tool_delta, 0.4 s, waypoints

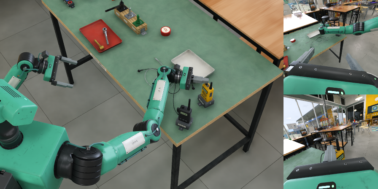R 267 1451 1233, 97 -3 -23, -23 1 -97, 0. L -360 1321 1178, 90 43 2, -9 24 -97, 110. Camera 2446, -3 78 62, 100 3 0

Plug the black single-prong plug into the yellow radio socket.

R497499502500498499501 L500498503500500500500
